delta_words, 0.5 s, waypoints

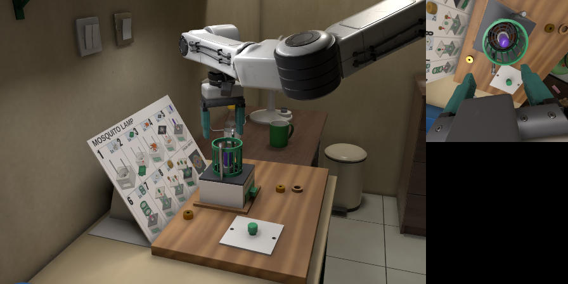R 16 355 959, 0 100 0, 96 0 27, 78. Base. Camera 1359, -1 37 93, 100 3 0

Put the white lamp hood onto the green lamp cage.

R right 31 down 77 near 115 ccw 7 close 36 B500500500
